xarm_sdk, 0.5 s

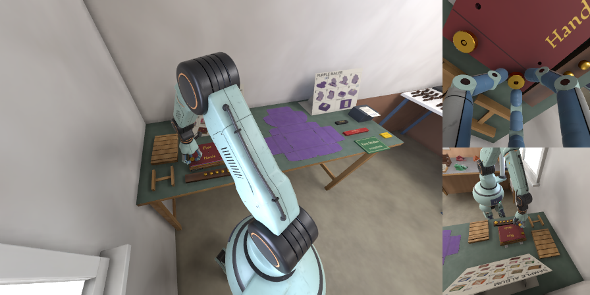R 488 -57 70, -1 -1 -100, -96 29 0, 28, tips 0 -22 147, 19 11 147, -20 11 146. Base. Head -43 50. Camera 27 157 731, 47 -45 -76, -69 -73 0
arm.set_servo_cartesian([487.5, -57.0, 70.5, 179.8, -0.5, -107.1])
arm.set_gripper_position(170)
arm.move_thumb(0.0, -21.9, 146.7)
arm.move_index(19.2, 11.0, 146.6)
arm.move_middle(-19.6, 11.4, 146.4)
base.move(0.0, 0.0, 0.0)
head.move(-43.4, 49.6)

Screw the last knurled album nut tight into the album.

arm.set_servo_cartesian([487.6, -56.9, 70.5, 179.9, -0.5, -114.9])
arm.set_gripper_position(42)
arm.move_thumb(0.0, -16.3, 145.7)
arm.move_index(13.6, 7.9, 145.5)
arm.move_middle(-12.7, 7.4, 145.6)
base.move(-0.1, 0.0, 0.0)
head.move(-43.3, 49.5)
